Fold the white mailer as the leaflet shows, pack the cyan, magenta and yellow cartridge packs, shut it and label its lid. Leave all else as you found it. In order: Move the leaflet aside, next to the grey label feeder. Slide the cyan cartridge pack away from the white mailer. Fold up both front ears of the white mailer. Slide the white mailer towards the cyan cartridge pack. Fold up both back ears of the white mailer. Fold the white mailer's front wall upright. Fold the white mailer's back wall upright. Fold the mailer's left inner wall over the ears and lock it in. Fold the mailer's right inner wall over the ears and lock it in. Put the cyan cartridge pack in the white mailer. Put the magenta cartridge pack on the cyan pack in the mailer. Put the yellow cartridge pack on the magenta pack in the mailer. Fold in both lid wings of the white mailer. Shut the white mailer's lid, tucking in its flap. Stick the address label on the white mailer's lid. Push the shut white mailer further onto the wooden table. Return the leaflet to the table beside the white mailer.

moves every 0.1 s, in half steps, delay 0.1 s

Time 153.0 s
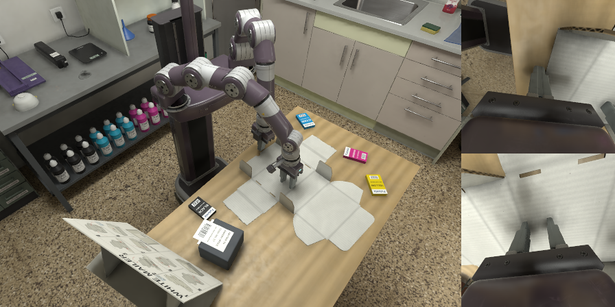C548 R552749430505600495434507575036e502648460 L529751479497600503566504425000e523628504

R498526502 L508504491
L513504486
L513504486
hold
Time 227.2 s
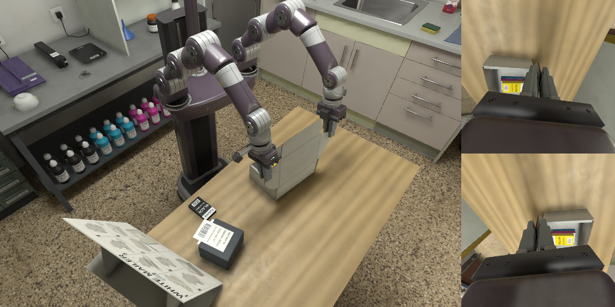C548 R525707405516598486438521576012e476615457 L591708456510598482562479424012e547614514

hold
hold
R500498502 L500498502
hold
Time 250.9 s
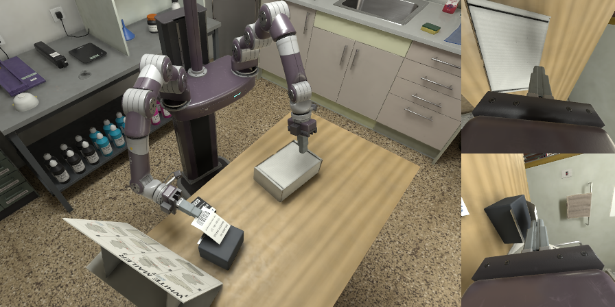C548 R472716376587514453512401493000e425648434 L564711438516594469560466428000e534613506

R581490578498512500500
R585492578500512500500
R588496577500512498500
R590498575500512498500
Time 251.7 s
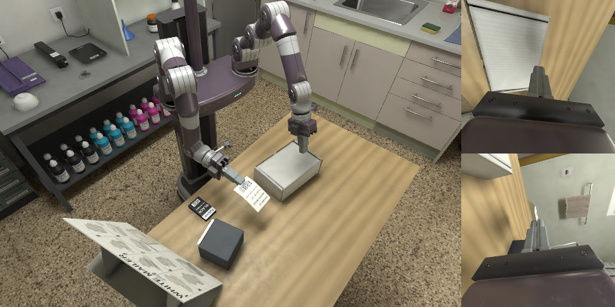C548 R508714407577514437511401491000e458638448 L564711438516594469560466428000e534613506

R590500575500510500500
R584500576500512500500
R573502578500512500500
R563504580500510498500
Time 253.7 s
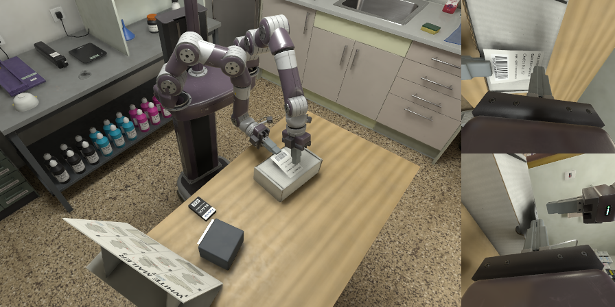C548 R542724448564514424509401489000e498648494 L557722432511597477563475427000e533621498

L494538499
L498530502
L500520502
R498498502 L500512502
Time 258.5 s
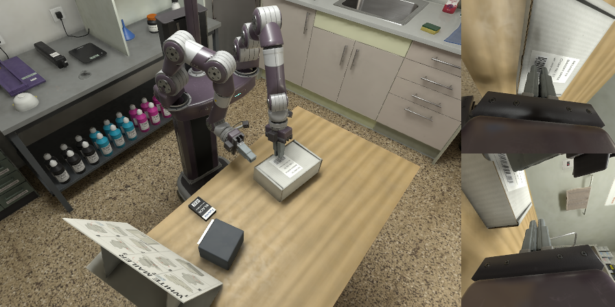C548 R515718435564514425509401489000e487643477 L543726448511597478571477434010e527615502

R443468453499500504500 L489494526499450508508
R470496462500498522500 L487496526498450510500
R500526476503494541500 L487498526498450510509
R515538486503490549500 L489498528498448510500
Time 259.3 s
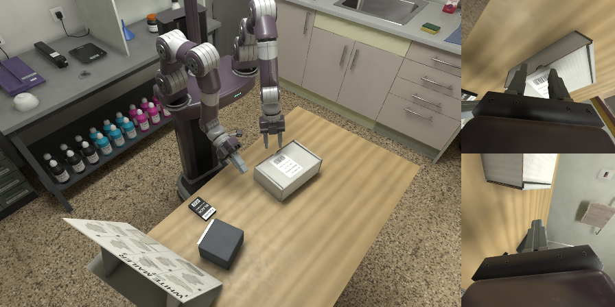C548 R509723424558546433555417490000e474629465 L538724458512598484599488501051e523610507

R494522509508476548500 L487498526498450510509
R492516513508474548500 L488504522498450510500
R489510516508472546500 L490510521500452510503
R482504519510470545500 L496522513501462506500
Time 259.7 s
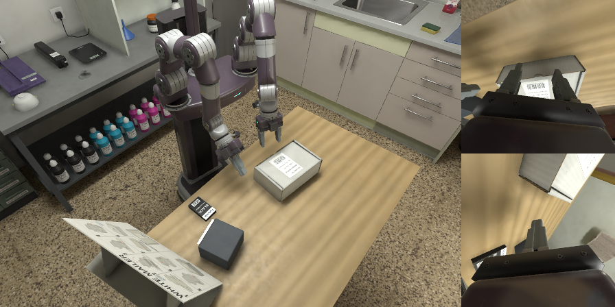C548 R507728426549568445581442500000e472621466 L535725463510599487592495538063e522609508

R477502524512468545500 L499534504499474504503
R473496526513466543500 L502544498499480504500
R470490529513464541500 L505550497499482504504
R468486533513464541500 L505552495497482504500
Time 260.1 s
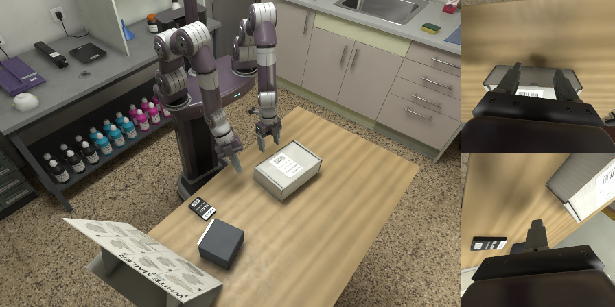C548 R502728431535586462593469518000e468613468 L536733464509599489583498556070e523613504

R463480534515464539500 L505548495498482502500
R461474536516462535500 L502530498
R461472536519462532500e486470510 Le501508496
R456466539521462530500e483472513 L500498502
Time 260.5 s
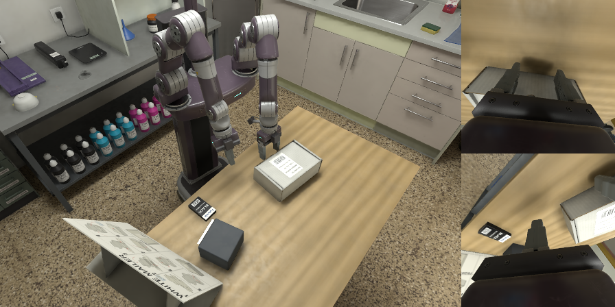C548 R494723438519596479590492542000e463606472 L536742463509599490577500563070e525620498

R454460540521462530500e480476519
R466470528515474521500e487484514
R485488514506490509500e497496504
Re502502498
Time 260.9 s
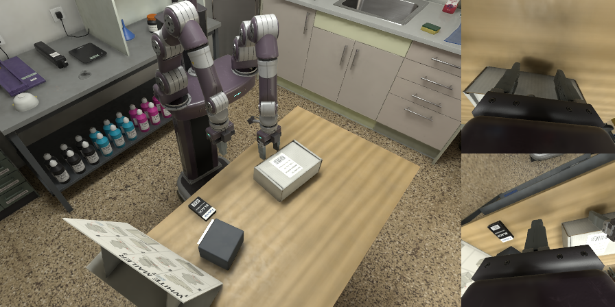C548 R487717444505600494579500561000e459601476 L536741463509599489577500563070e525620498

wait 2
R500498502
hold
R501498504 L498498500
hold
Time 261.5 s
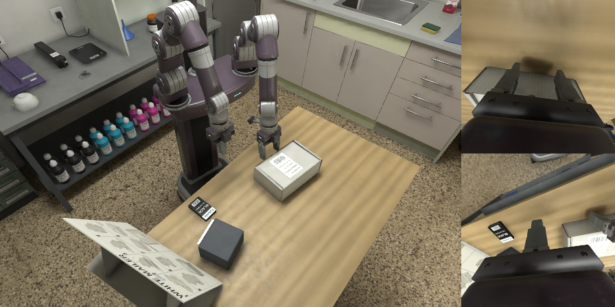C548 R487717444504600495579500561000e459601476 L536741463509599489577500563070e525620498

L500498502
hold
hold
L503498494500498502500
L505500485
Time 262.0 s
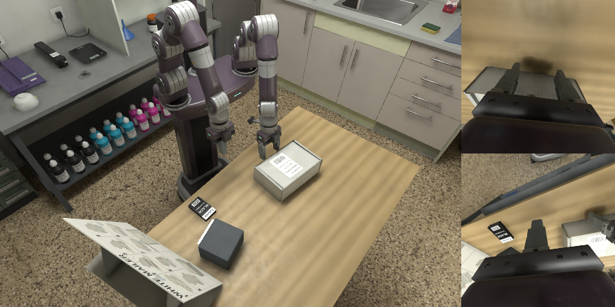C548 R487717444504600495579500561000e460601476 L536741462509599489577500563070e525620498

L507502481
L509500481
L511498482498498498500
L514498480497498495500
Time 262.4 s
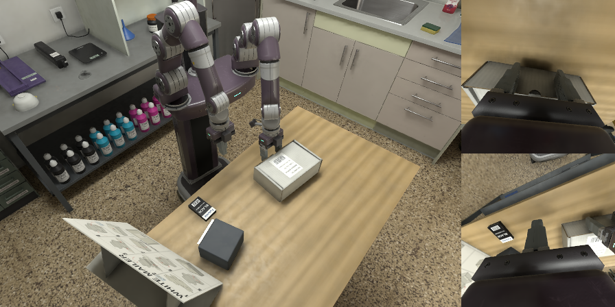C548 R487717444504600495579500561000e460601476 L538742458509599489577500564070e526622496

L521498471495498495500
L532498459494496497500
L536500456494496497500
L536498456495496495500
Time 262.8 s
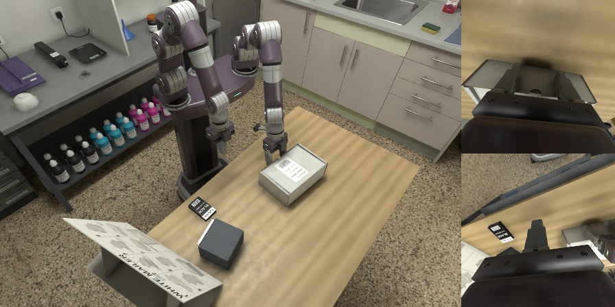C548 R487717445504600494579500561000e460601476 L543742451511598487575500566070e528624495

L534498455495496495500
L534498455495496495500
L534498455494496497500
L534498457494496497500
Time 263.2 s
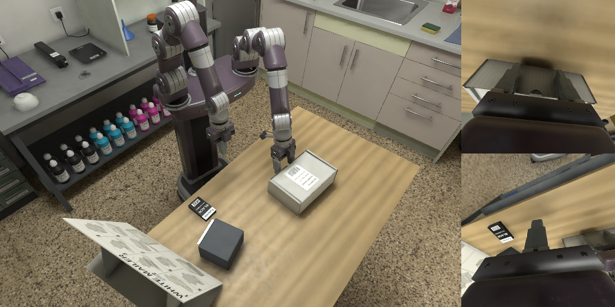C548 R487717444504600494579500561000e460601476 L551742441515598484573500568070e530629492

L528498467495498495500
L516496479495498495500
L496492501
L481486525498500498485
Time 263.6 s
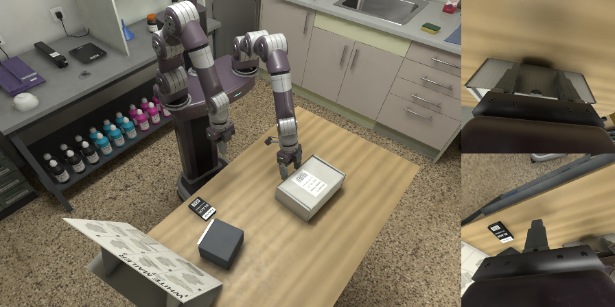C548 R487717444504600495579500561000e460601476 L556742435517597482572500570070e532633490

L490466545
L508446554500500500481
L521436563
L531434567500500500490
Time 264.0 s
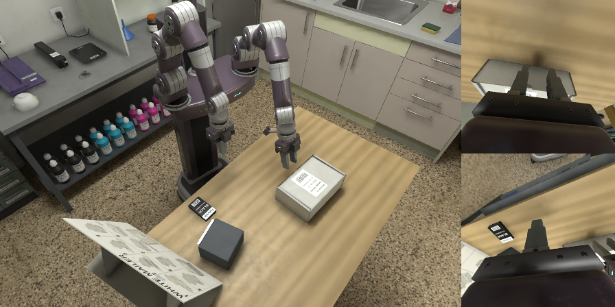C548 R487717444504600495579500561000e460601476 L555734444518596481572500569037e531625495

L544444571500504500500
L558458575500510500496
L573474578498518500500
L583486580496522497496
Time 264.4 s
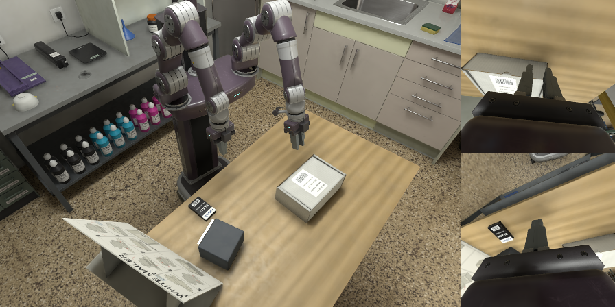C548 R487717444504600495579500561000e460601476 L565723458517596479576501565023e535613508

L589492581496522497500
L591492581496522497496
L591492583496522497500
L591492583494522497496
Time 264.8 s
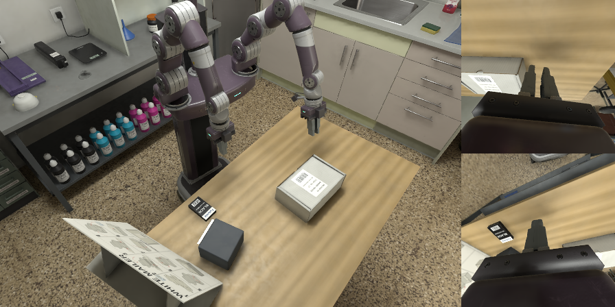C548 R487717445504600495579500561000e460601476 L584721475514595473585502552015e546609519

L589494583494522497500
L589492583495522495500
L591492583497522495500
L589492583497522495495
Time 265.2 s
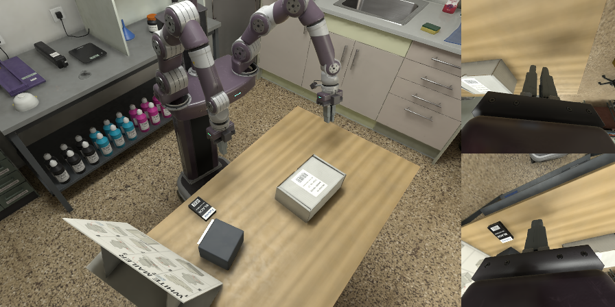C548 R487717445504600495579500561000e460601476 L603720492511594467593502537011e557611532

L589492583497522495500
L589492583497522495495
L589490583496522497500
L582492576496520497500
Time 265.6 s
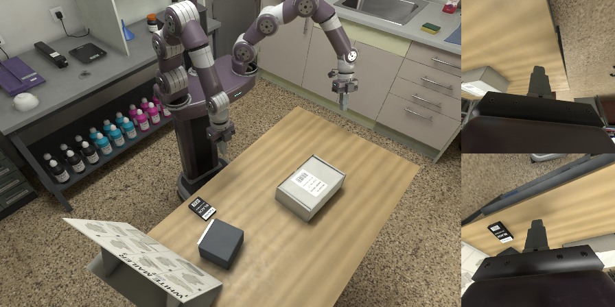C548 R487717445504600494579500561000e460601476 L622719510507593463598501521000e567616543

L550494550498512498500
L517496517
L500496500500500498500
hold
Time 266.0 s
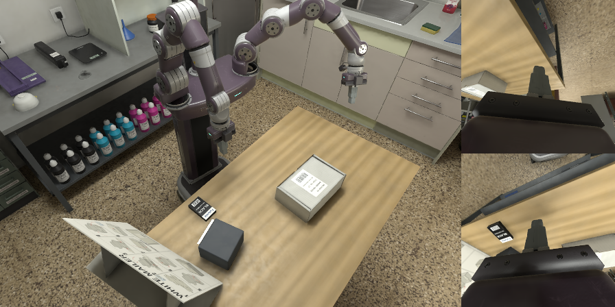C548 R487717445504600494579500561000e460601476 L632718518505592461599501514000e574621549

hold
hold
hold
L496498499
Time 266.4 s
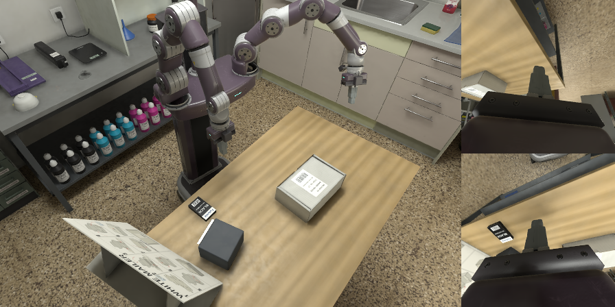C548 R487717445504600494579500561000e460601476 L632718518505592461599500514000e574621549

hold
hold
hold
hold
R498494500 L498492500
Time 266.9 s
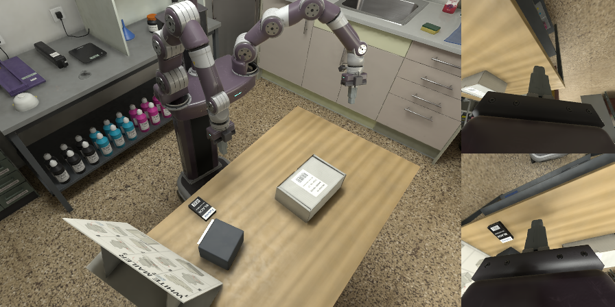C548 R487717445504600494579500561000e460601476 L631718518505592461599500514000e574621549

R498482500e500482498 L496480499e502478498
R496464499e503464496 L496462499e504460499
R496454501e503452496 L498452500e502452498
R496454501e502454498 L498452502e502454500
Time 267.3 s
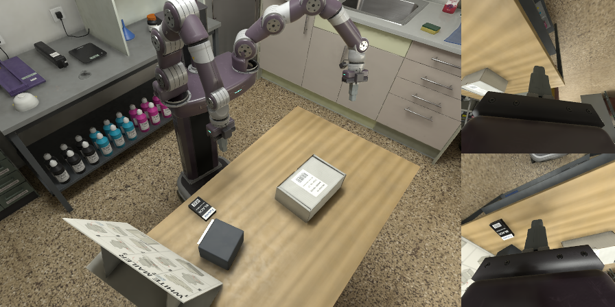C548 R487712445504600494579500561000e459597476 L632713518505592461599500514000e574617549

R498460502e502460498 L496458501e500460500
R498474500e502474498 L496472499e500474500
L498488500
hold
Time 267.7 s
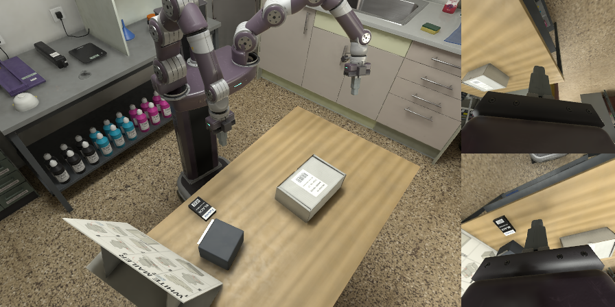C548 R487705445504600494579500561000e460589476 L631706518505592461599500514000e575609549

hold
hold
hold
B500497498
B501489491
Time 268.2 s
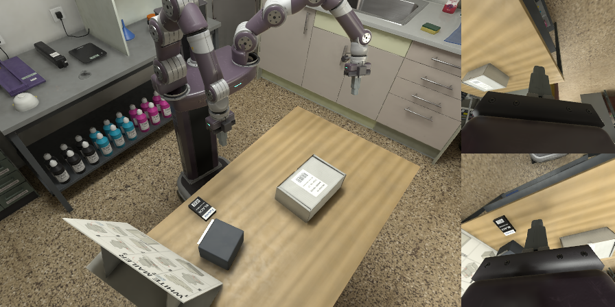C548 R487705445504600494579500561000e460589476 L632706518505592461599500514000e575608549

B501476481
B502463470
R489500494 B502452461
B502444454
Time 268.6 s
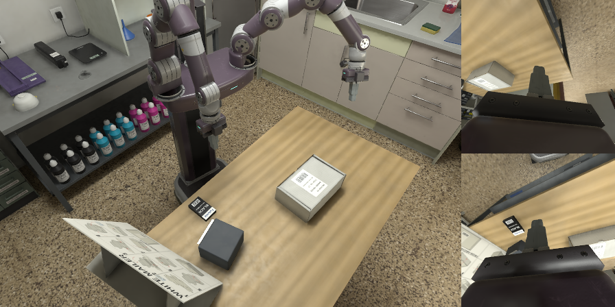C548 R476705438504600494582501557000e449589470 L624707504503592461600501509000e567608537

B502438450
B502436449
B502437450
B502442452
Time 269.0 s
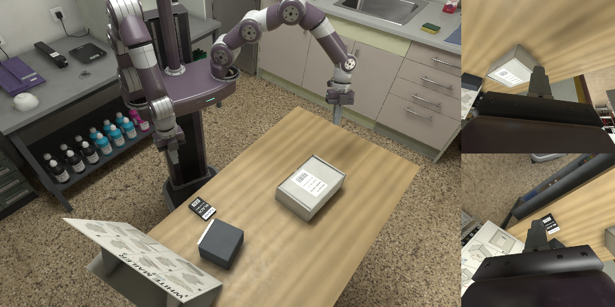C548 R440705422503600494590500544000e419589458 L596706466497592461600500494000e546608507

B502449458
B502459466
B501470476
B501484487
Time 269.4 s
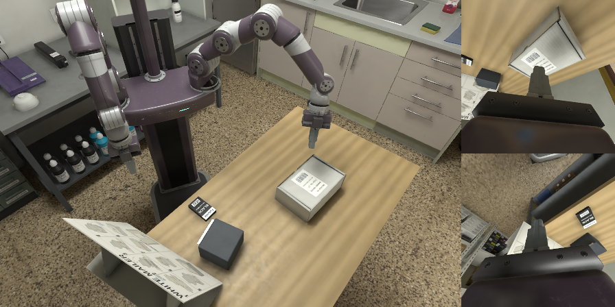C548 R407705412503600494594499533000e392589451 L567706436493592462598500482000e524608484

B503493494
B510493490
B520485480
B530476470
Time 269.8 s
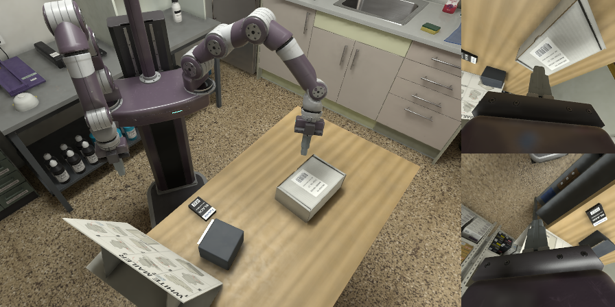C548 R401704410502600493596500529000e385589448 L561706429491592461598501479000e518609477

B538469461
B544463454
B548460450
B549459449
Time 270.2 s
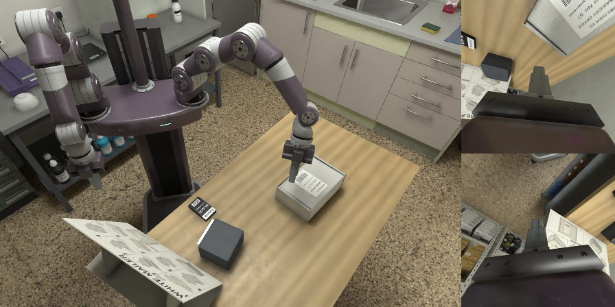C548 R382705393502600493598500519000e371589434 L543706394487592463595500468000e506608448

B548460450
B544463454
B539468460
B531474468
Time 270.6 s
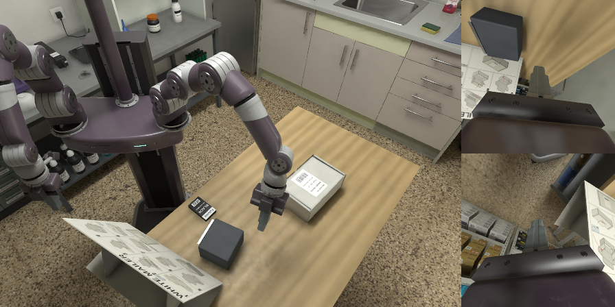C548 R355705375500600493600500504000e350589417 L515706352482592466589501455000e486608411

B522482477
B511491488
hold
hold
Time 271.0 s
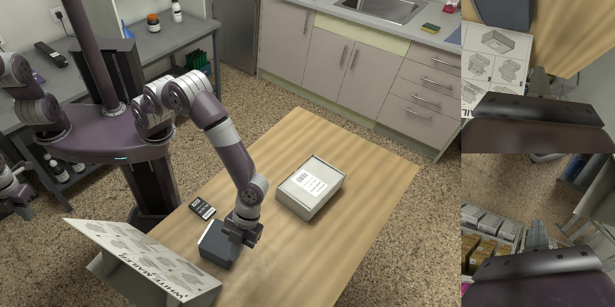C548 R340705368500600493600499497000e339589410 L498706333480592467586500448000e474608394

hold
hold
hold
hold
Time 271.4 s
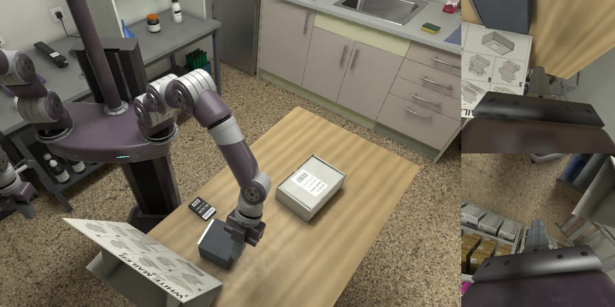C548 R341704369500600493600500497000e339589410 L499706335479592467586501448000e474608394

hold
hold
R531500510492512501500 L490498486
R562504515485522503500 L482500464
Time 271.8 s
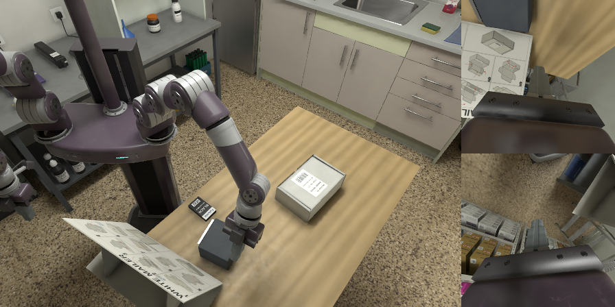C548 R341705368500600493600500497000e339589410 L499706334479592467586500448000e474608394

R578504520483526505500 L480502456
R580502520483528503500 L479502458
R577502522483528503500 L479500460
R575504524483528503500 L477498459
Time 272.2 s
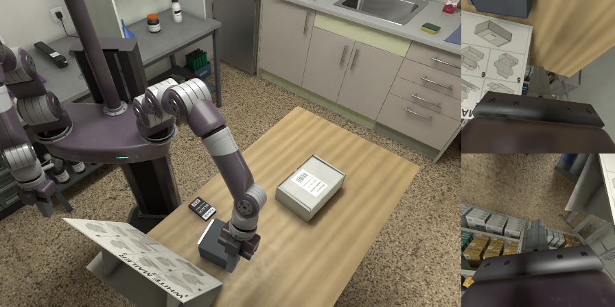C548 R355706371493598482598503479000e347589415 L495707326479592467586501448000e472612389

R575504524481528503500 L479500458
R575504522481528503500e543522518 L479502458
R577504522484528501500 L479500458
R571504521486526501500 L481500460
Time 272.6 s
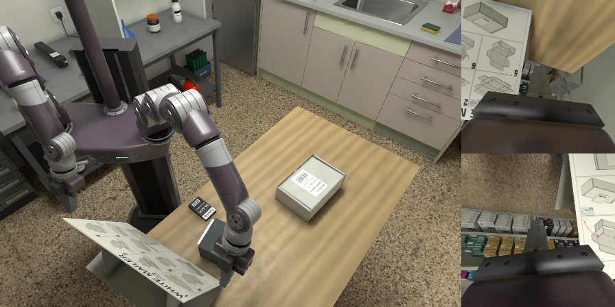C548 R371706375485594471591502459000e356594422 L491708316479592467586501448000e470616384

R544502514490516500500 L486500477
R515500507
hold
R497498504
